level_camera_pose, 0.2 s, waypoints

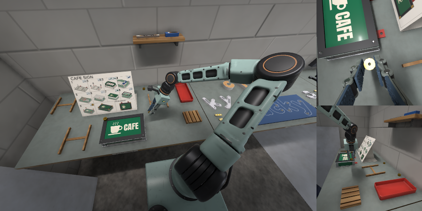R -52 572 425, -47 88 -9, -21 -1 98, 24. Base. Head -8 50. Camera 690, 0 77 64, 100 0 0
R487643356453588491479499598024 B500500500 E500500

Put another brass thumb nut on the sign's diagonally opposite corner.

R484643343455588483463500593001 E504498
